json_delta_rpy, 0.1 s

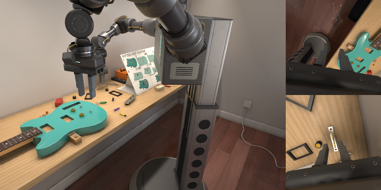R 482 -398 56, 0 1 -100, 64 -77 -1, 28. L 400 350 309, 0 0 -100, 92 -38 0, 31. Base. Camera 255 898 560, -5 -90 -43, -100 5 3

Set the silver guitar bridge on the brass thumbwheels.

{"right": {"position": {"x": 0.1, "y": -0.1, "z": -7.0}}}
